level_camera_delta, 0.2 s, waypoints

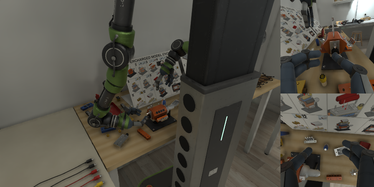R 122 509 978, -14 98 10, 75 4 65, 73, tips 0 -46 145, 12 44 147, -12 44 147. L -2 571 772, 80 15 58, 55 22 -81, 25, tips 0 20 145, 12 -21 130, -12 -22 131. Base. Camera 1421, -1 50 87, 100 3 0

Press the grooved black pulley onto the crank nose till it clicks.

R498501499500500500501t500500500i500500500m500500500 L509501503500498500520t500516499i500489501m500490500 B500500500
